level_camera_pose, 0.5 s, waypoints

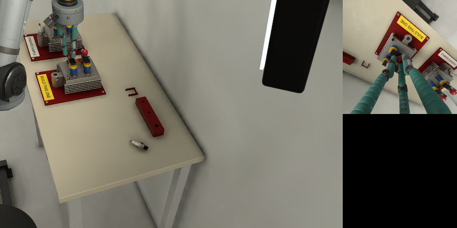R -250 805 1080, 0 100 0, -98 0 -21, 21. Base. Camera 1808, 10 70 71, 99 -15 0
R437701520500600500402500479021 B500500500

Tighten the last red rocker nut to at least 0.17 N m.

R437701520500600500434500575017
